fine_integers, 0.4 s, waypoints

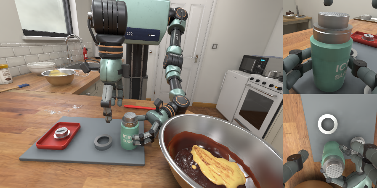R 650 -143 1059, 0 0 -100, -98 18 1, 71, tips 0 -45 146, 12 43 146, -12 43 146. L 651 -86 967, 45 -87 -17, -89 -46 0, 51, tips 0 35 145, 12 -33 146, -12 -33 146. Base. Camera 990 -114 1249, -91 15 -38, 13 99 6
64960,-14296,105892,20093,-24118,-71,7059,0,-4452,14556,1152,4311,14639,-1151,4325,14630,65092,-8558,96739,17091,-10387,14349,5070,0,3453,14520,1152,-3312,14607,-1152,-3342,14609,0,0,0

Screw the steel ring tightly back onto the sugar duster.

64650,-17597,98665,19629,-24542,2,7132,0,-4488,14557,1151,4294,14636,-1151,4368,14631,65110,-8585,96769,17089,-10385,14353,3614,0,118,13403,1152,-553,13733,-1151,-582,13734,1,19,0
